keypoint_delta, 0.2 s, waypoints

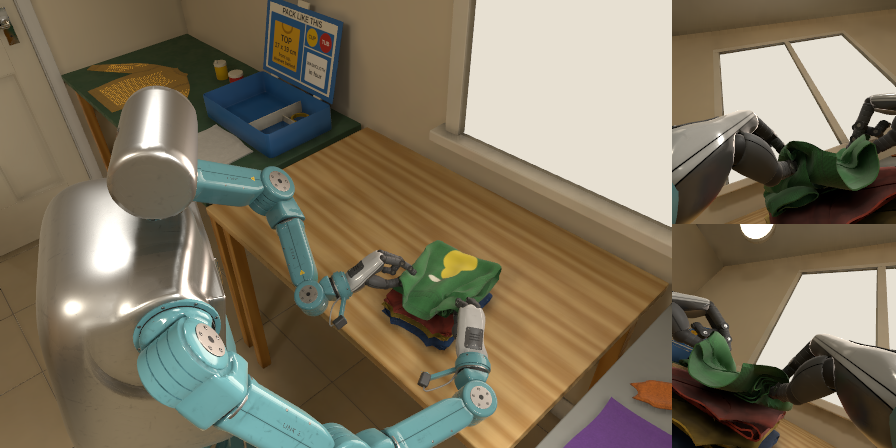R 197 891 783, 0 42 91, 26 -88 40, 0, tips 16 36 126, 17 53 126, 6 45 63. L 102 875 864, 93 37 6, -33 88 -34, 0, tips 16 -38 123, 17 -55 124, 6 -45 63. Base. Camera 989, -4 64 77, 100 7 0

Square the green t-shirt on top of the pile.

R502507499496499500499491503t501516495i502486496m500500500 L501506499500501498502492501t500495499i501505498m500500500 B500500500
